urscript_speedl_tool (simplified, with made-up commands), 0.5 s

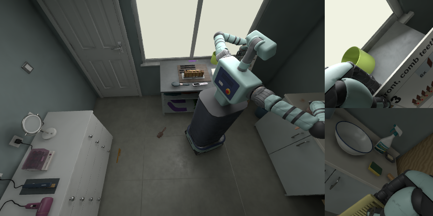R 1075 919 474, 1 100 2, 93 0 -36, 0, tips 13 33 104, 18 44 106, 4 46 105. L 807 958 1309, 0 96 -27, 3 -27 -96, 0, tips 12 -35 105, 17 -46 105, 3 -46 106. Base. Camera 1996, -3 82 57, 100 4 0

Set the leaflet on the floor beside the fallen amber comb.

right: speedl(in_tool([-0.001, 0.000, 0.000, 0.00, 0.00, 0.00]), a=5)
right: rq_move(255)
right: set_thumb([0.000, 0.000, 0.000])
right: set_index([0.000, 0.000, 0.000])
right: set_middle([0.000, 0.000, 0.000])
left: speedl(in_tool([0.000, 0.048, -0.030, 0.14, -0.01, -0.01]), a=5)
left: rq_move(255)
left: set_thumb([0.000, 0.000, 0.000])
left: set_index([0.000, 0.000, 0.000])
left: set_middle([0.000, 0.000, 0.000])
set_base([0.000, 0.000, 0.000])
